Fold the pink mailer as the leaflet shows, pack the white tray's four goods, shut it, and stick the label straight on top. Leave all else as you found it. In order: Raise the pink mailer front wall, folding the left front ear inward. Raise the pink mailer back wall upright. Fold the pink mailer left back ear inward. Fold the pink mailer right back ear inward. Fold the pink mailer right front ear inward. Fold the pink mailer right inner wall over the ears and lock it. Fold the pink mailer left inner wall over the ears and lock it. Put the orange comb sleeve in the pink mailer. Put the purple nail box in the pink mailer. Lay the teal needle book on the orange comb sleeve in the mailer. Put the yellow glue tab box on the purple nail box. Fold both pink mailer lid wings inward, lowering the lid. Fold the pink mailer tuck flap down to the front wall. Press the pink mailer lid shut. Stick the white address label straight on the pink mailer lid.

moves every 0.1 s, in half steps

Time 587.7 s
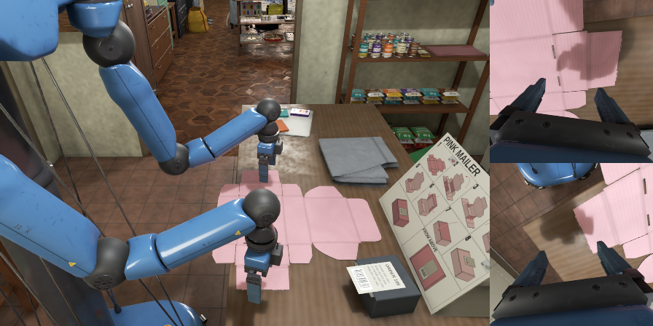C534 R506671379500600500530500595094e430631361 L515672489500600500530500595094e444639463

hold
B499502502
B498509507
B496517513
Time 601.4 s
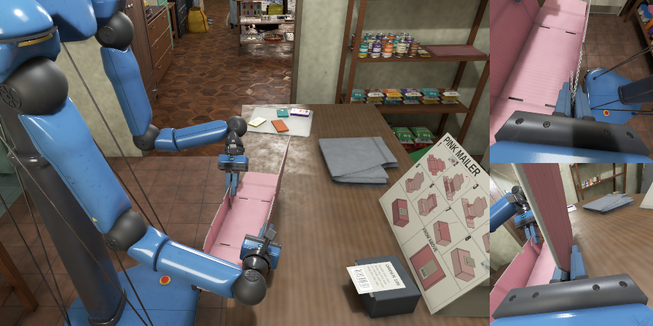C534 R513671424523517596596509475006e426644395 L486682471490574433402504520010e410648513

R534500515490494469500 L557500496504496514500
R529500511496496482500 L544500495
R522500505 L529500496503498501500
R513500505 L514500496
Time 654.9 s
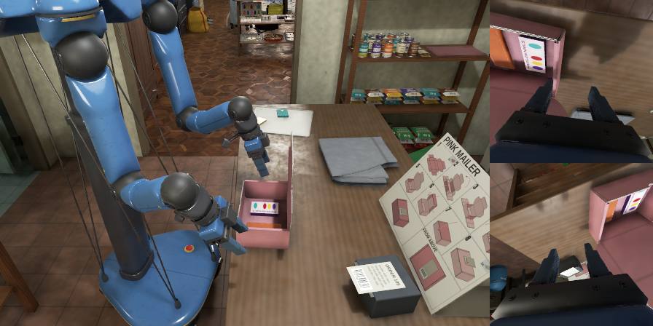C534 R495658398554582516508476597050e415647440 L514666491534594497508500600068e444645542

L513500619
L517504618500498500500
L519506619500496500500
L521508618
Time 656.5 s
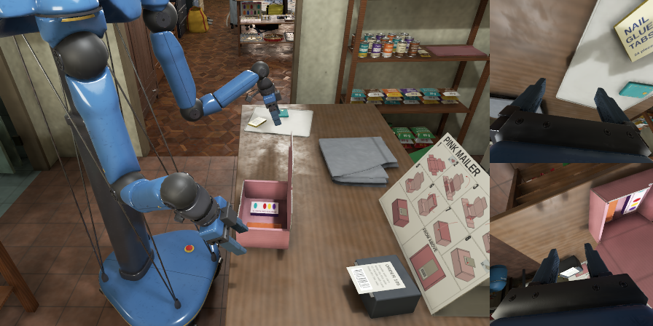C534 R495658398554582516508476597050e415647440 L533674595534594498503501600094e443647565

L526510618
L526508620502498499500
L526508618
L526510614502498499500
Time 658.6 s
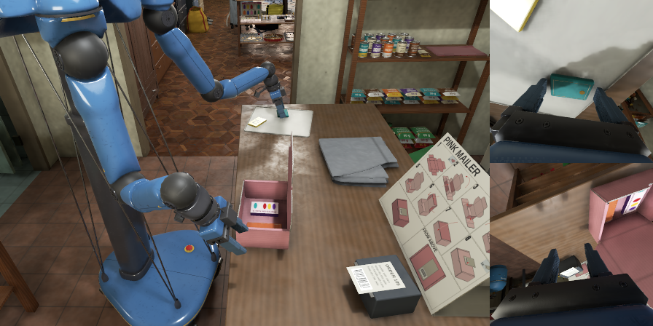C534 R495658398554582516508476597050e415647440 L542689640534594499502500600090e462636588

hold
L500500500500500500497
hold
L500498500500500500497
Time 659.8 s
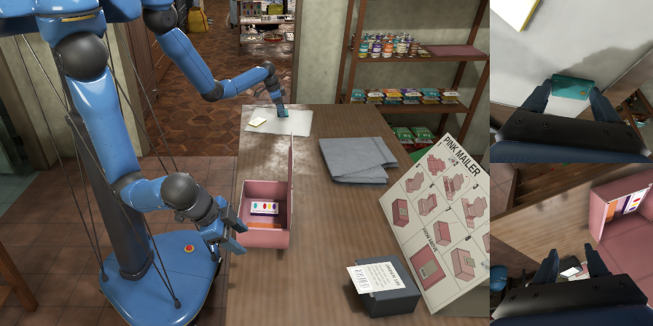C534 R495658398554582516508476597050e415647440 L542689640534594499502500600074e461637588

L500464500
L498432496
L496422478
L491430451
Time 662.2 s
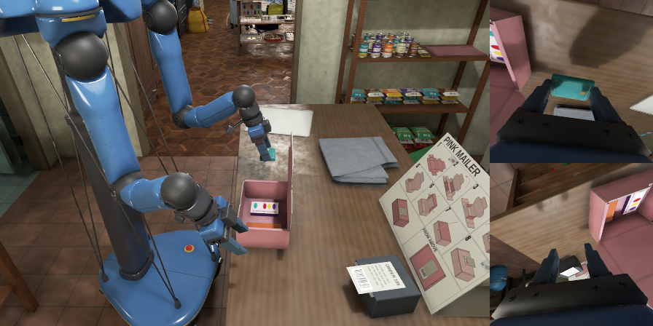C534 R495658398554582516508476597050e415647440 L516666507534594499506499600074e438648551

L483502376498504501500
L485502377
L487504376
L489506375
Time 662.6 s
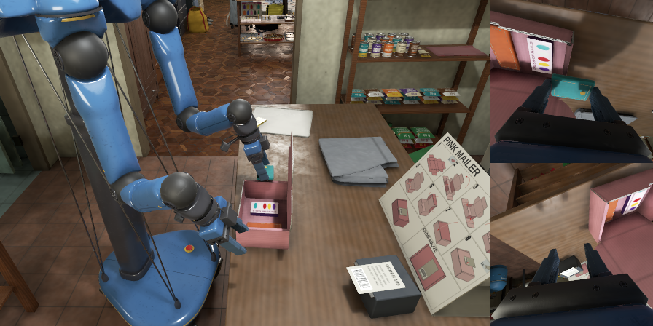C534 R495658398554582516508476597050e415647440 L513667480534594498507500600074e445645539

L490506377
L490506377500502500500
L489506380
L490506388498502501500
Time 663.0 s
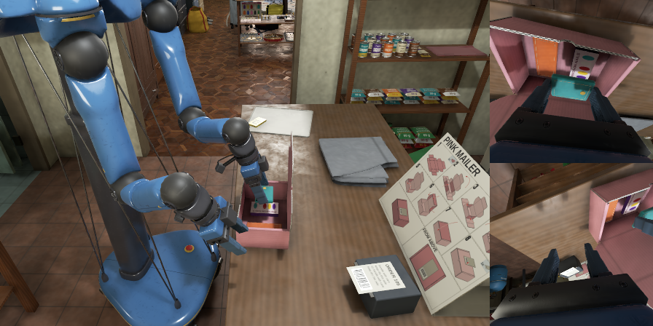C534 R495658398554582516508476597050e415647440 L511668454534594498508499600074e450637522

L493504408
L496502434
L498500466
hold
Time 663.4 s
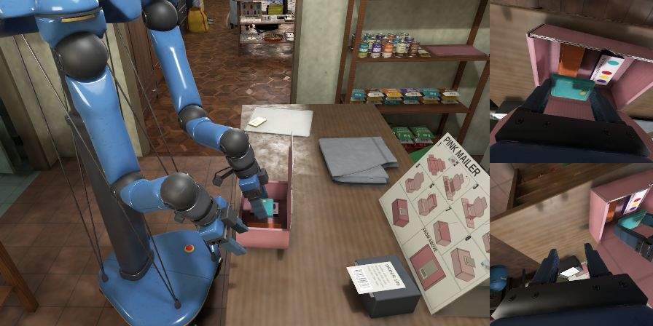C534 R495658398554582516508476597050e415647440 L510669442534594498508500600074e453631511

hold
L500500500500502500500
L500500500
hold
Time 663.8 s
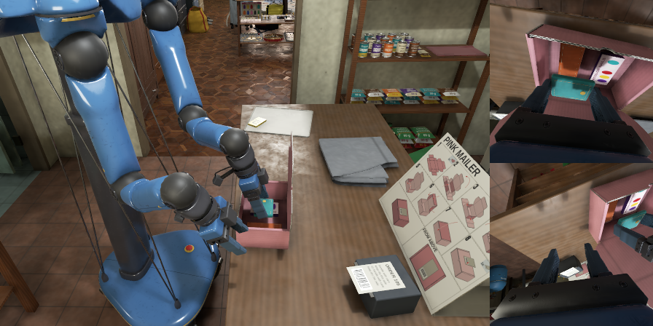C534 R495658398554582516508476597050e415647440 L510669442534594497509500600074e453631512

L500506500
L500534500
L500562500
L500564500
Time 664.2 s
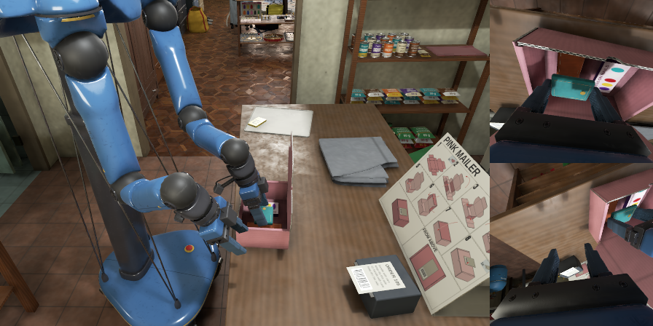C534 R495658398554582516508476597050e415647440 L510678442533594498509499600074e452632512

L499552498
L499540498
L497530499499500498514
L498516501
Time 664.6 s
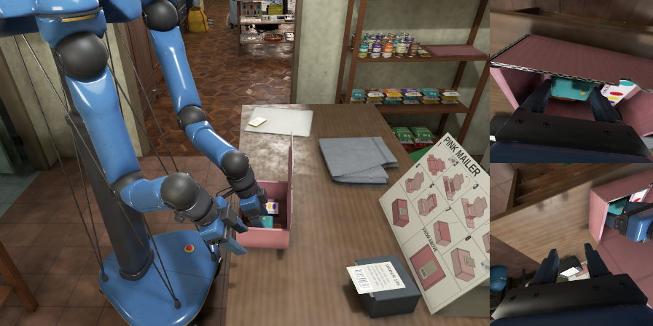C534 R495658398554582516508476597050e415647440 L510686441534594497509500600074e452632513

hold
hold
L500494500
L502462499
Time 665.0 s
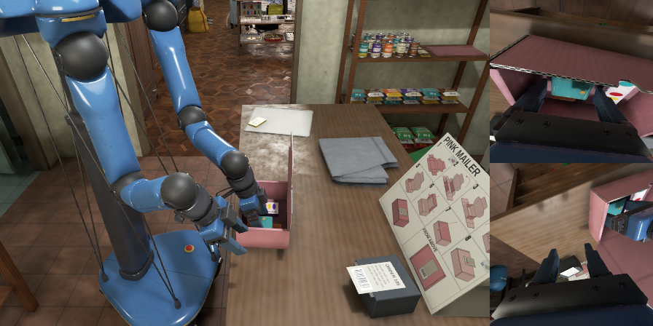C534 R495658398554582516508476597050e415647440 L510685441534594497509500600088e452632513

L501428502
L501418517501498502500
L503426540501494502500
L506452576500488500500
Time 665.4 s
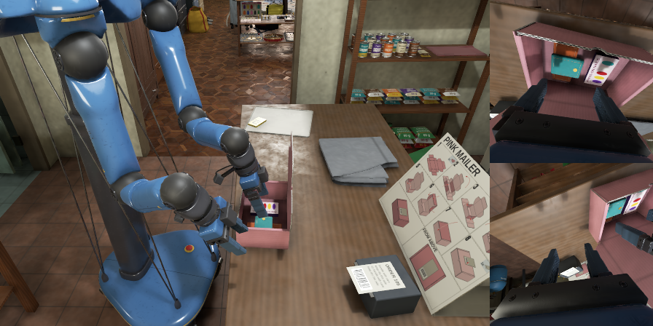C534 R495658398554582516508476597050e415647440 L510668447534594498506500600088e452633514

L509480606501482502500
L509494621501480502500
L512496627501478502500
L511496629503478501500
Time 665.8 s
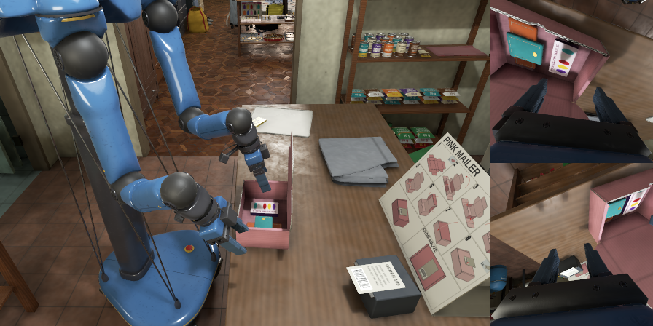C534 R495658398554582516508476597050e415647440 L512666474532595503491500600088e449641529

L510498627502480499500
L507500626500480500500
L506502627501478502500
L506504627503478501500
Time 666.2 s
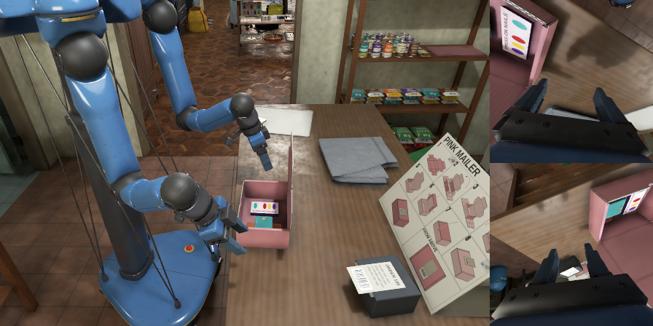C534 R495658398554582516508476597050e415647440 L514666502531595507475500597088e443646544

L504508628502478499497
L501510627502478499496
L499512628502480499500
L497514627502480499500
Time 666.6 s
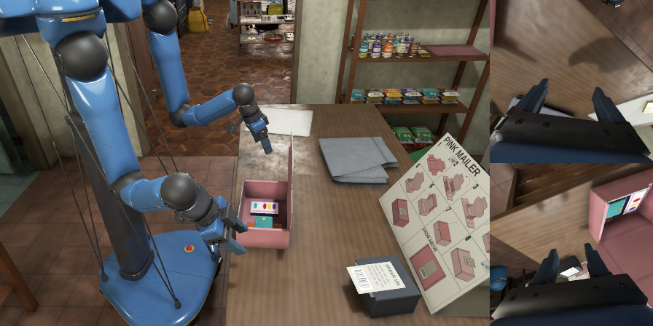C534 R495658398554582516508476597050e415647440 L514668530530595512461500592084e434648555

L497514627502478499497
L497514627502478499500
L497514627503480501497
L497514627502480499500
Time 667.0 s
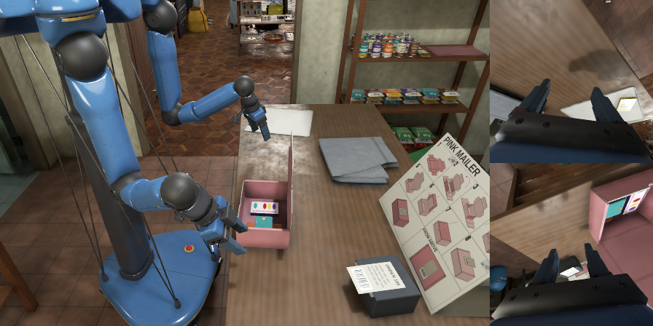C534 R495658398554582516508476597050e415647440 L513671557528595517447500585078e425649559

L497514627502478499497
L497514627502478499500
L498514629502480499497
L497514627502480499500
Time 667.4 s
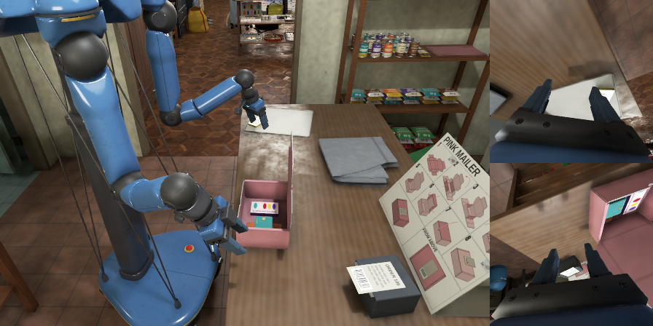C534 R495658398554582516508476597050e415647440 L511674585525595521435501576072e424649558

L497514627502478499497
L497514622503480501500
L497512618504480500497
L498510596504484498500
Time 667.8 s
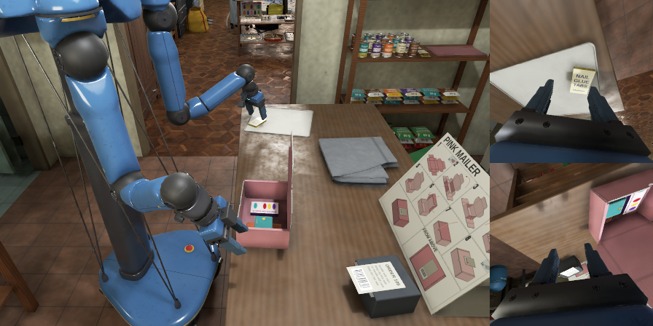C534 R495658398554582516508476597050e415647440 L511677611522594525424500565066e430649561

L499508569502488499500
L498504538
hold
hold
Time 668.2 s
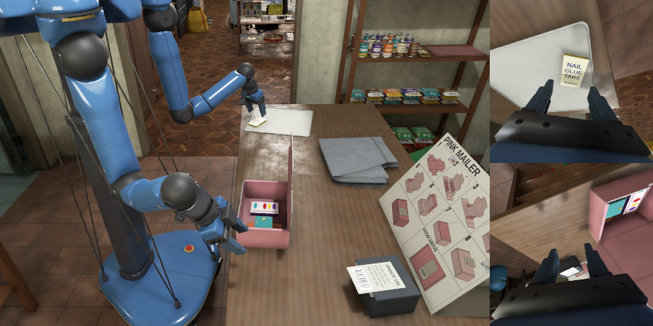C534 R495658398554582516508476597050e415647440 L510677617521594526422500562066e433648563

hold
L499526503502500499497
L498550505502500499496
L498552505
